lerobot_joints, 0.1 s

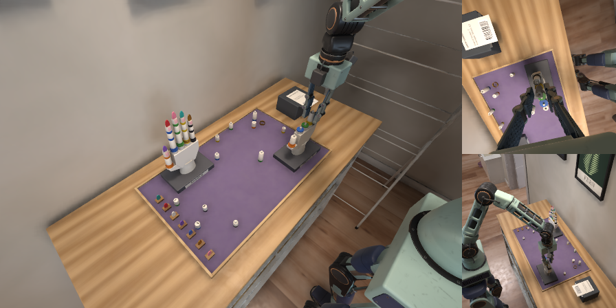R joints -3 26 -33 109 18 50 54, 450 -185 188, 1 0 -100, -100 5 -1, 28. Torso joints 441. Base. Camera 219 416 658, 47 -47 -75, -71 -71 0
{"j1.pos": -2.7, "j2.pos": 26.2, "j3.pos": -32.8, "j4.pos": 108.6, "j5.pos": 18.4, "j6.pos": 49.8, "j7.pos": 53.6, "grip.pos": 20, "t1.pos": 441.1, "forward.pos": 0.0, "left.pos": 0.0, "turn_left.pos": 0.0}

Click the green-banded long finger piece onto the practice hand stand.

{"j1.pos": -3.2, "j2.pos": 25.3, "j3.pos": -33.3, "j4.pos": 108.1, "j5.pos": 17.6, "j6.pos": 51.2, "j7.pos": 54.3, "grip.pos": 20, "t1.pos": 441.1, "forward.pos": 0.0, "left.pos": -0.1, "turn_left.pos": 0.0}
